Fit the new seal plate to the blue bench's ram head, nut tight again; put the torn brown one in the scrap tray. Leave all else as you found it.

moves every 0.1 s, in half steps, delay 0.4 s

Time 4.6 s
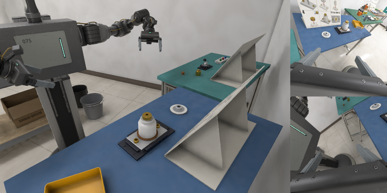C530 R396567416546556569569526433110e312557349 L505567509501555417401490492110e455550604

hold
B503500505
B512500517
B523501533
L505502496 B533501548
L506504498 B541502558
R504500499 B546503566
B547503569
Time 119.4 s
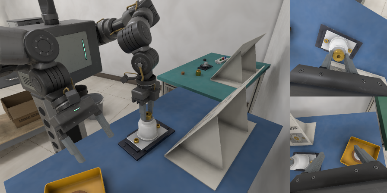C530 R463585336550580467445500417094e390506319 L497597386500600500559500581035e497513446

L500500500500620500500
L500500500500620500500e479468499
L500500500500622500500
L500500500500620500500e486482498
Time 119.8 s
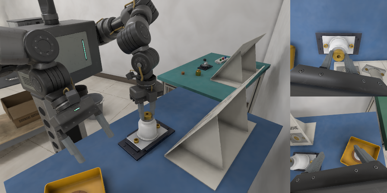C530 R463585336550580466445500417094e390506319 L497597386500600500595500532035e495509446

L500500500500622500500e494492499
L500500500500622500500e497496500
L500500500500622500500e499498498
L500500500500620500500e500500500
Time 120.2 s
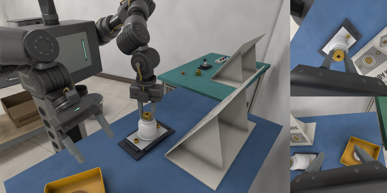C530 R463585336550580466445500417094e390506319 L497597386500600500588500452035e491504446

L500500500500620500500e503504500
L500498500500622500500e503504500
L500498500500622500500e500500500
L500498500500620500500e497498500
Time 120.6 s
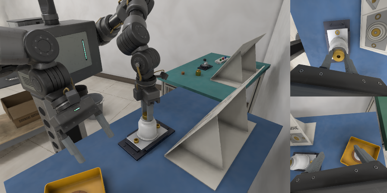C530 R463585336550580466445500417094e390506319 L497597386500600500523500403035e491503446

L500498500500620500500e498498501
L500498500500620500500e500500500
L500498500500620500500e500498500
L500498500500620500500e498496501
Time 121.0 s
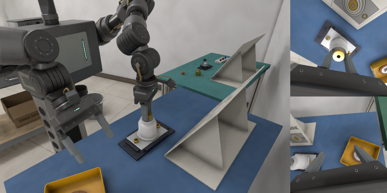C530 R464585336550580467445500417094e390506319 L497597386500600500444500417035e491503446

L500498500500620500500e498498501
L500498500500622500500e500500500
L500498500500622500500e503502500
L500498500500620500500e501500502
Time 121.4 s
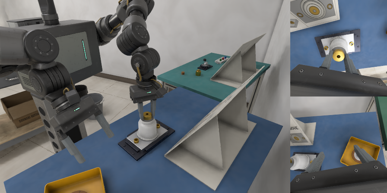C530 R464585336550580467445500417094e390506319 L497597386500600500401500486035e491503446

L500498500500622500500e498498501
L500498500500622500500e498498501
L500498500500622500500
L500498500500614500500
